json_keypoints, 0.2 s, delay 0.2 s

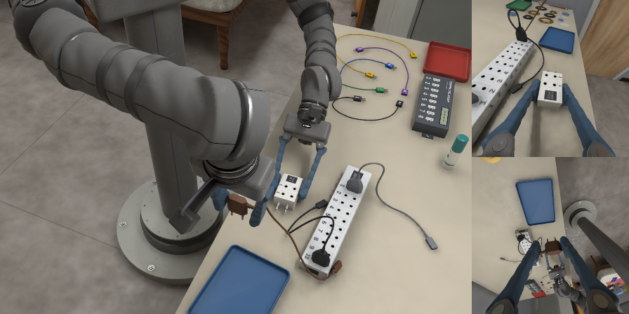R 672 -134 224, -20 20 -96, -83 -55 7, 44. L 555 63 22, 53 -66 -53, -78 -63 0, 44. Camera 1015 -341 762, -59 35 -73, 50 86 0
{"right": {"points": [696.1, -157.2, 339.1, 698.2, -116.1, 221.9, 644.9, -151.0, 226.1]}, "left": {"points": [491.8, 142.7, 85.5, 530.4, 43.3, 21.7, 580.3, 83.3, 21.8]}}

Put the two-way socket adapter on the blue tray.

{"right": {"points": [696.1, -157.2, 339.1, 694.2, -118.7, 222.3, 648.9, -148.4, 225.8]}, "left": {"points": [494.1, 139.4, 107.2, 536.5, 43.2, 43.3, 578.7, 77.0, 43.3]}}
